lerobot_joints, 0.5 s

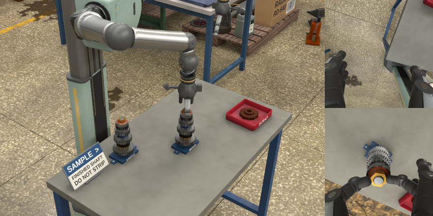R joints 109 39 -118 104 -72 11 38, 527 -223 999, 0 1 -100, -42 91 1, 25, tips 0 -22 129, 23 82 144, 0 20 131, -23 78 145. L joints 142 63 -136 113 -84 20 -139, 453 402 1106, -1 0 -100, 0 -100 0, 126, tips 0 76 145, 23 -74 147, 0 -74 147, -23 -74 147. Torso joints 793. Base. Camera 1087 -1655 2048, -35 75 -56, 91 43 0
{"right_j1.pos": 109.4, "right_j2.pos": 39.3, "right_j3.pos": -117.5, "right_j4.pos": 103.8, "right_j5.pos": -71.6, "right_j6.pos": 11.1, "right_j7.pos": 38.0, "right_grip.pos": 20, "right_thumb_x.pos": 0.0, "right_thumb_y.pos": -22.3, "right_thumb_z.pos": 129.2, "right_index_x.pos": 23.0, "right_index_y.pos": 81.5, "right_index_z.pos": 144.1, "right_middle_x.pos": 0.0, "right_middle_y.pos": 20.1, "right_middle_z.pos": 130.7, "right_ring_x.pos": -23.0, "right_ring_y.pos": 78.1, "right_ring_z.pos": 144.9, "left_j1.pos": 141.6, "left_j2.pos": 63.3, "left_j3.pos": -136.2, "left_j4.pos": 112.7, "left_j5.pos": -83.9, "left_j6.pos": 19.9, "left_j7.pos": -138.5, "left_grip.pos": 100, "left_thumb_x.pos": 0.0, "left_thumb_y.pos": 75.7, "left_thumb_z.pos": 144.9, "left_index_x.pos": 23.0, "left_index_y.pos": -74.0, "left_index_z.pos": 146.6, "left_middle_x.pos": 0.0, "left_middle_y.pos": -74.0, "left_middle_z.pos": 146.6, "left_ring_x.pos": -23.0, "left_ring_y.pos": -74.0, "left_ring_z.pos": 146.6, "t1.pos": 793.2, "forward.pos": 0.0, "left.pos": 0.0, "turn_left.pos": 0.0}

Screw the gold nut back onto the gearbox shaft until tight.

{"right_j1.pos": 109.6, "right_j2.pos": 39.2, "right_j3.pos": -117.2, "right_j4.pos": 103.8, "right_j5.pos": -72.1, "right_j6.pos": 11.4, "right_j7.pos": 39.2, "right_grip.pos": 24, "right_thumb_x.pos": 0.0, "right_thumb_y.pos": -27.0, "right_thumb_z.pos": 129.3, "right_index_x.pos": 23.0, "right_index_y.pos": 81.3, "right_index_z.pos": 144.2, "right_middle_x.pos": 0.0, "right_middle_y.pos": 24.2, "right_middle_z.pos": 131.3, "right_ring_x.pos": -23.0, "right_ring_y.pos": 79.0, "right_ring_z.pos": 144.4, "left_j1.pos": 141.7, "left_j2.pos": 63.3, "left_j3.pos": -136.2, "left_j4.pos": 112.7, "left_j5.pos": -83.9, "left_j6.pos": 19.9, "left_j7.pos": -138.6, "left_grip.pos": 100, "left_thumb_x.pos": 0.0, "left_thumb_y.pos": 75.7, "left_thumb_z.pos": 144.9, "left_index_x.pos": 23.0, "left_index_y.pos": -74.0, "left_index_z.pos": 146.6, "left_middle_x.pos": 0.0, "left_middle_y.pos": -74.0, "left_middle_z.pos": 146.6, "left_ring_x.pos": -23.0, "left_ring_y.pos": -74.0, "left_ring_z.pos": 146.6, "t1.pos": 793.1, "forward.pos": -0.1, "left.pos": 0.0, "turn_left.pos": 0.0}
